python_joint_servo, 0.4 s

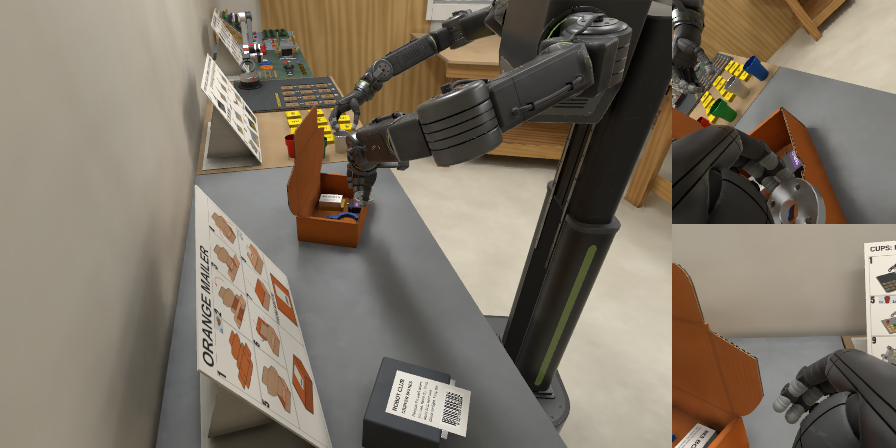R joints 36 70 -61 105 99 -20 23, 496 -227 973, -3 71 -71, 100 4 0, 33, tips 12 17 105, 18 62 105, 3 62 105, -11 63 102, -24 65 92. L joints 82 44 -114 108 93 -29 -33, 430 79 928, 5 0 -100, -5 100 0, 44, tips 11 -10 105, 18 -67 105, 3 -67 105, -10 -61 103, -23 -62 92. Torso joints 823. Base. Camera 428 978 1463, 7 -82 -57, -100 -8 -1
right.servo_j([0.634, 1.228, -1.070, 1.825, 1.722, -0.346, 0.393])
right.gripper.move(0.033)
right.move_thumb(0.012, 0.017, 0.105)
right.move_index(0.018, 0.062, 0.105)
right.move_middle(0.003, 0.062, 0.105)
right.move_ring(-0.011, 0.063, 0.102)
right.move_little(-0.024, 0.065, 0.092)
left.servo_j([1.438, 0.776, -1.989, 1.885, 1.619, -0.512, -0.581])
left.gripper.move(0.044)
left.move_thumb(0.011, -0.010, 0.105)
left.move_index(0.018, -0.067, 0.105)
left.move_middle(0.003, -0.067, 0.105)
left.move_ring(-0.010, -0.061, 0.103)
left.move_little(-0.023, -0.062, 0.092)
torso.move(0.823)
base.move(0.000, 0.000, 0.000)

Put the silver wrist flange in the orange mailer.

right.servo_j([0.632, 1.229, -1.069, 1.825, 1.726, -0.345, 0.389])
right.move_thumb(0.012, 0.016, 0.105)
left.servo_j([1.375, 0.460, -1.865, 1.553, 1.748, -0.594, -0.715])
left.gripper.move(0.030)
left.move_thumb(0.011, -0.023, 0.103)
left.move_index(0.017, -0.060, 0.104)
left.move_middle(0.003, -0.062, 0.104)
left.move_ring(-0.010, -0.061, 0.102)
